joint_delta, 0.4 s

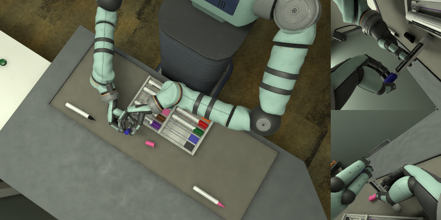R joints 24 22 -31 82 89 -33 53, 511 -19 885, -3 99 -15, 95 -2 -32, 11, tips 14 27 105, 18 50 106, 3 50 106. L joints 57 33 -80 102 -7 -62 34, 529 -7 942, 93 16 -33, -19 98 -4, 15, tips 12 -26 105, 17 -54 105, 4 -54 105. Torso joints 304. Base. Camera 556 161 1893, -16 -10 -98, -54 84 0

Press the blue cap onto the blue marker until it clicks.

R500500500499501500498489t500515495i499491497m500496499 L614540485520738544429515t500508500i500493500m500493500
